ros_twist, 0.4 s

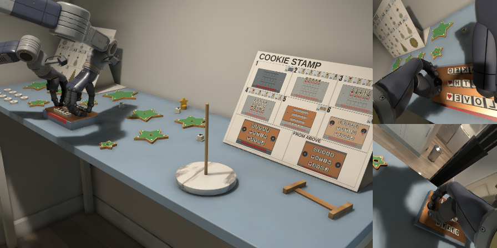R 448 -135 54, 0 0 -100, -100 -1 0, 30, tips 15 24 124, 24 69 125, 7 69 126, -10 40 66, -21 39 60. L 446 24 54, 0 0 -100, -86 -52 0, 28, tips 15 -25 124, 24 -68 125, 7 -69 125, -10 -40 66, -22 -39 59. Base. Camera -175 -1306 473, 64 68 -34, 73 -69 0

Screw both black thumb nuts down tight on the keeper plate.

right_twist: {linear: {x: -0.001, y: -0.003, z: -0.015}, angular: {x: -0.03, y: 0.00, z: -0.01}}
right_gripper: {position: 0.019}
right_thumb: {thumb_x: 0.000, thumb_y: 0.004, thumb_z: 0.000}
right_index: {index_x: 0.000, index_y: -0.015, index_z: 0.000}
right_middle: {middle_x: -0.002, middle_y: -0.023, middle_z: -0.002}
right_ring: {ring_x: 0.000, ring_y: 0.000, ring_z: 0.000}
right_little: {little_x: 0.000, little_y: 0.000, little_z: 0.000}
left_twist: {linear: {x: -0.002, y: -0.001, z: -0.013}, angular: {x: 0.01, y: 0.01, z: -0.04}}
left_gripper: {position: 0.018}
left_thumb: {thumb_x: 0.000, thumb_y: -0.004, thumb_z: 0.000}
left_index: {index_x: -0.002, index_y: 0.023, index_z: 0.000}
left_middle: {middle_x: -0.001, middle_y: 0.015, middle_z: 0.000}
left_ring: {ring_x: 0.000, ring_y: 0.000, ring_z: 0.000}
left_little: {little_x: 0.000, little_y: 0.000, little_z: 0.000}
cmd_vel: {linear: {x: 0.000, y: 0.000}, angular: {z: 0.000}}
